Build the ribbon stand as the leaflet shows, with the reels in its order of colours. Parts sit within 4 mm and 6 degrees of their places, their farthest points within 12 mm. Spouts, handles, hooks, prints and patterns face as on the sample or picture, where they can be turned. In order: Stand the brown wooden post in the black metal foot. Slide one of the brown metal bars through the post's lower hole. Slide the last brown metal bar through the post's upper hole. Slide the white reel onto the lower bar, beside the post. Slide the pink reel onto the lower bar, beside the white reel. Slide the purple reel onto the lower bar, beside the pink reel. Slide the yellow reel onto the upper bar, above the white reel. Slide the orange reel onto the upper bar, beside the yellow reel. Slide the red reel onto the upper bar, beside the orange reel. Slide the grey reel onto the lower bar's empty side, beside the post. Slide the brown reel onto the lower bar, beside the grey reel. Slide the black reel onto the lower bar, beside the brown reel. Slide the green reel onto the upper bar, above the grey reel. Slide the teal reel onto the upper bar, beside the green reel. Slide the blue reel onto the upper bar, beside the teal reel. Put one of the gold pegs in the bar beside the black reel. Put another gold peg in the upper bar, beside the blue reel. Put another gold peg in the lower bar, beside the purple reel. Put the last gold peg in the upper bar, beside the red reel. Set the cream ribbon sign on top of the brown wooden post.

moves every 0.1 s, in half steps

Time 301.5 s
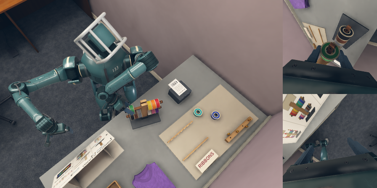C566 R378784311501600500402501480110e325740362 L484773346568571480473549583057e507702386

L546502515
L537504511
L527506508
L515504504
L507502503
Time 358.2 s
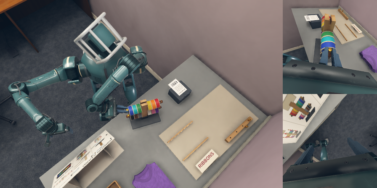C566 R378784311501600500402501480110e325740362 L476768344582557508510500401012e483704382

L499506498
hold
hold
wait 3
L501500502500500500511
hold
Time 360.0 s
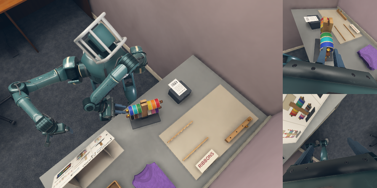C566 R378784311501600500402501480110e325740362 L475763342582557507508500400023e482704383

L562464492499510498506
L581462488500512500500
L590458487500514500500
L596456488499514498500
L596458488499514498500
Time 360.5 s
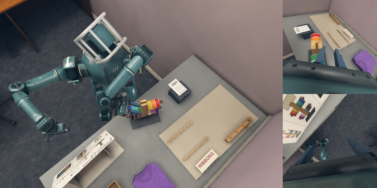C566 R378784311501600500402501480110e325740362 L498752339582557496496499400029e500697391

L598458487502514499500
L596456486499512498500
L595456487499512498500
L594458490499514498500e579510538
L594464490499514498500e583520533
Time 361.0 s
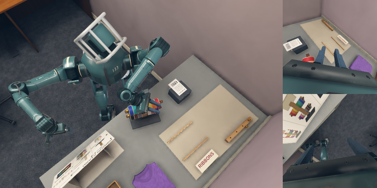C566 R378784311501600500402501480110e325740362 L524741336581556485483499401029e521696402

L590474487499512498500e583530526
L586490488501512497500e578536520
L580506490502512499500e578544515
L573524490500510500500e571548512
L568540490499510498500e569556509
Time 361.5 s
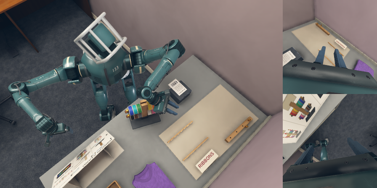C566 R378784311501600500402501480110e325740362 L546742333579556476472499404029e542707408

L564558491499510498500e562558509
L559572491499508498500e559566506
L556582494499508498500e555568506
L553586493500508500500e553572507
L553588493500508500500e547574509
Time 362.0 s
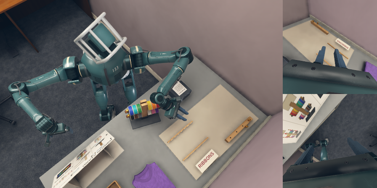C566 R378783311501600500402501480110e325740362 L562763331578555470465498406029e558725410

L553588493500508500500e542576513
L550582493500506500500e536574514
L544572494500506500500e529568514
L531552496e521552513
L518530498499504498500
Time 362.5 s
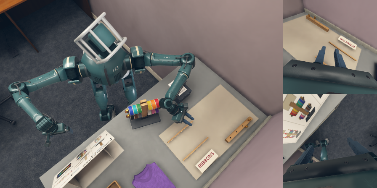C566 R378784311501600500402501480110e325740362 L574781329576555466460498408029e567743413

L509512499
hold
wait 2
B498502498
B495506495
B491512491
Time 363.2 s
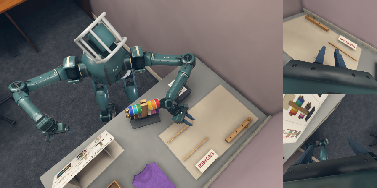C566 R378784312501600500402501481110e325740363 L574782329576554464459498409029e568745414

B487518487
L501502502 B483524482
B481528479
B478531477
B476533475
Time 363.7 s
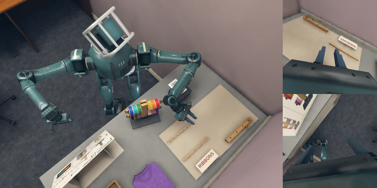C566 R381784328501600500401501488110e332740383 L578782331573554459453498412029e578745416

B475535473
B475536472
B475536472
B476535473
B477533475
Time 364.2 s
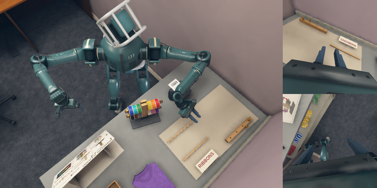C566 R388783351501600500400501498110e344740411 L584782334569554452444498417029e593745418

B479530478
B482526481
B485521484
B489515488
B493510492
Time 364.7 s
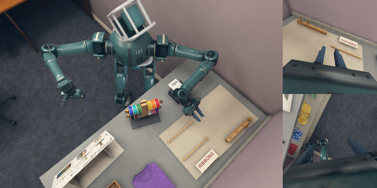C566 R394783366501600500400501505110e354740428 L589782335565555447438498421029e603745419

B497505496
hold
hold
hold
hold
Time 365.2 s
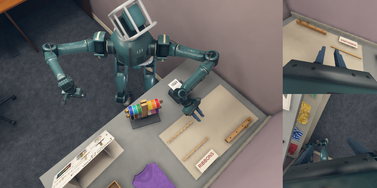C566 R394784367501600500400501506110e355740430 L589782335565554447438498422029e604745419

L510502498500502500500
L521504492500504500500
L540508485500506500500
L560514478500510500500e522534530
L578518472498514499500
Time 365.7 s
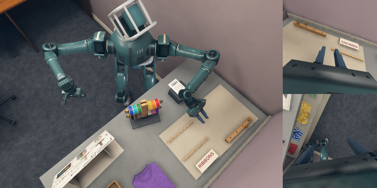C566 R394784367501600500400501506110e355740430 L597784332562555444434498425029e607749423

L589518469498516499500
L593518467498518499500
L593520467500518500500
L593520470500518500500
L593520473498518499500
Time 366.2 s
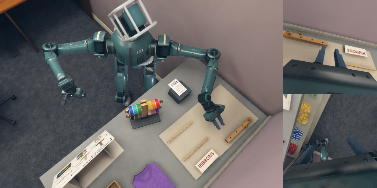C566 R394784367501600500400501506110e355740430 L622789323552554434423498436029e611757432

L591518481498518499500
L590520491498516499500
L591518500497516500500
L590520510500518500500
L588520521500518500500
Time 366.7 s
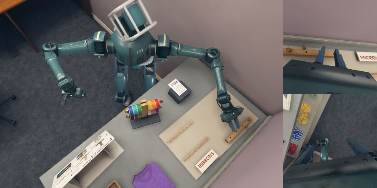C566 R394784367501600500400501506110e355740430 L647795321541553426414497450029e612760436

L587520528498516499500
L583516530498514499500
L573514527498514499500
L552510519498512499500
L535506512
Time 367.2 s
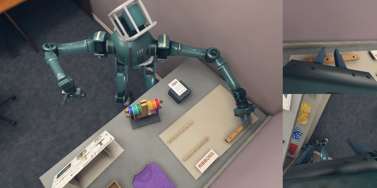C566 R394784367501600500400501506110e355740430 L667799329532551420408497461029e613762437

L517504505501504498500
hold
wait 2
L500500500
hold
hold
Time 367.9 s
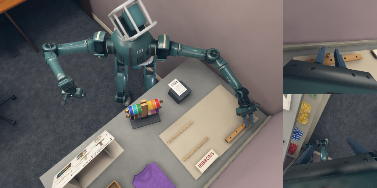C566 R394784367501600500400501506110e355740430 L670799329531551420407498463029e613762436

L499510502500500503500
L500522503
L502528501502500501500
L501528498
L501524498
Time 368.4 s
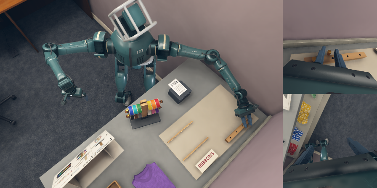C566 R394784367501600500400501506110e355740430 L670805329530552420407496463029e612763435

L500522500
L500516500
L500510500
hold
hold
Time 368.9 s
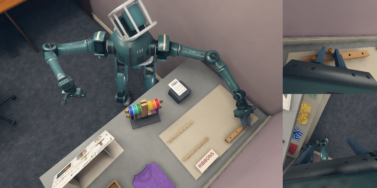C566 R394784367501600500400501506110e355740430 L670808329530552420407496463029e612764434

L500500500500500500480
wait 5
L500500500500500500497
L500500500500500500497
L500500500500500500497
hold
hold
hold
hold
L500494500
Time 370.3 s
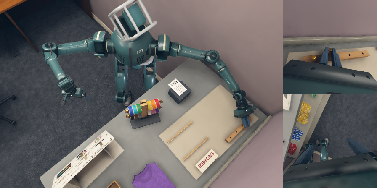C566 R394784367501600500400501506110e355740430 L670808329530552420407496463012e612764434

L500486500
L502472501
L500462500
L496458499
L489460498502504501500
